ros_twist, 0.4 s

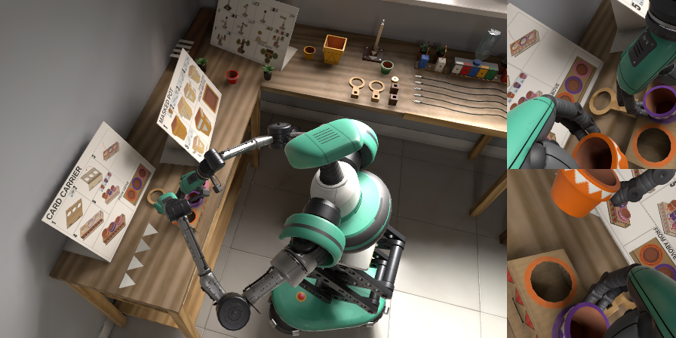R 579 126 813, 2 -1 -100, 74 67 0, 52, tips 16 12 124, 24 78 126, 6 79 125, -10 43 56, -22 42 51. L 568 247 915, 1 0 -100, -86 51 0, 52, tips 15 -12 124, 24 -78 125, 7 -79 125, -10 -43 56, -22 -42 51. Base. Camera 55 730 2153, 23 -51 -83, -91 -40 0

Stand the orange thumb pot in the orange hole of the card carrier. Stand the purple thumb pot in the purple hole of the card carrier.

right_twist: {linear: {x: -0.001, y: 0.000, z: -0.008}, angular: {x: 0.00, y: 0.00, z: 0.00}}
right_gripper: {position: 0.038}
right_thumb: {thumb_x: 0.000, thumb_y: 0.000, thumb_z: 0.000}
right_index: {index_x: 0.000, index_y: 0.000, index_z: 0.000}
right_middle: {middle_x: 0.000, middle_y: 0.000, middle_z: 0.000}
right_ring: {ring_x: 0.000, ring_y: 0.000, ring_z: 0.000}
right_little: {little_x: 0.000, little_y: 0.000, little_z: 0.000}
left_twist: {linear: {x: 0.000, y: 0.000, z: 0.000}, angular: {x: 0.00, y: 0.00, z: 0.00}}
left_gripper: {position: 0.037}
left_thumb: {thumb_x: 0.003, thumb_y: 0.002, thumb_z: 0.002}
left_index: {index_x: 0.000, index_y: 0.000, index_z: 0.000}
left_middle: {middle_x: 0.000, middle_y: 0.000, middle_z: 0.000}
left_ring: {ring_x: 0.000, ring_y: 0.000, ring_z: 0.000}
left_little: {little_x: 0.000, little_y: 0.000, little_z: 0.000}
cmd_vel: {linear: {x: 0.000, y: 0.000}, angular: {z: 0.000}}
